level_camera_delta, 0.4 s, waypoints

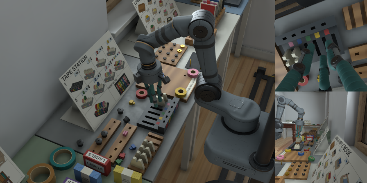R 71 1092 1150, 16 99 -3, -3 -2 -100, 28. Base. Camera 1232, -1 67 74, 100 1 0

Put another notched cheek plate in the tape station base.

R470501364498445514500 B500500500
